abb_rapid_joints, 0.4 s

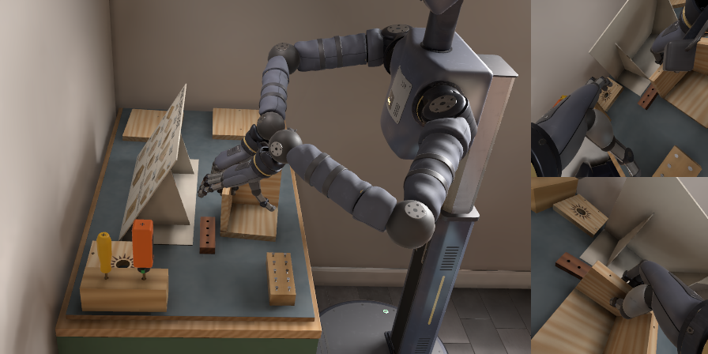R joints 79 9 -98 89 41 -79 93, 555 55 116, 0 1 -100, 100 -5 0, 10, tips 16 32 124, 20 58 125, 1 56 124, -13 56 120, -28 54 109. L joints 60 61 -59 112 65 -65 23, 538 240 209, 0 0 -100, -91 42 0, 96, tips 15 36 106, 22 -130 107, 4 -130 108, -12 -131 104, -31 -125 83. Torso joints 801. Base. Camera 641 1447 1093, -11 -83 -55, -99 8 8
T_ROB_R: MoveAbsJ [78.5,8.7,-98.2,89.2,41.0,-78.7,92.5], vmax, fine, tool0;
T_ROB_R: g_MoveTo 10.4;
T_ROB_R: Set_thumb [16.5,31.5,123.6];
T_ROB_R: Set_index [20.5,57.6,125.2];
T_ROB_R: Set_middle [0.5,56.3,124.4];
T_ROB_R: Set_ring [-12.7,55.5,120.3];
T_ROB_R: Set_little [-27.7,54.2,108.8];
T_ROB_L: MoveAbsJ [59.8,61.2,-58.6,112.2,64.7,-64.8,23.1], vmax, fine, tool0;
T_ROB_L: g_MoveTo 96.0;
T_ROB_L: Set_thumb [15.3,36.2,106.1];
T_ROB_L: Set_index [21.6,-130.1,106.8];
T_ROB_L: Set_middle [4.1,-130.5,107.9];
T_ROB_L: Set_ring [-12.4,-131.1,104.1];
T_ROB_L: Set_little [-30.7,-125.1,83.3];
Set_torso [800.9];
Set_base [0.0,0.0,0.0];

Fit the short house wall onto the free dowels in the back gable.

T_ROB_R: MoveAbsJ [76.8,8.1,-99.2,87.2,40.3,-77.5,92.9], vmax, fine, tool0;
T_ROB_R: g_MoveTo 0.4;
T_ROB_R: Set_thumb [25.8,89.0,80.9];
T_ROB_R: Set_index [19.2,24.1,106.3];
T_ROB_R: Set_middle [5.2,39.4,115.9];
T_ROB_R: Set_ring [-11.7,49.2,117.8];
T_ROB_R: Set_little [-26.8,52.8,108.4];
T_ROB_L: MoveAbsJ [60.0,60.9,-58.6,111.3,65.0,-64.8,22.5], vmax, fine, tool0;
T_ROB_L: Set_thumb [14.6,35.6,106.6];
T_ROB_L: Set_index [21.6,-130.1,106.7];
T_ROB_L: Set_middle [4.1,-129.9,108.6];
T_ROB_L: Set_ring [-12.4,-130.6,104.5];
T_ROB_L: Set_little [-30.8,-124.8,83.7];
Set_torso [800.0];
Set_base [-0.1,0.0,0.0];
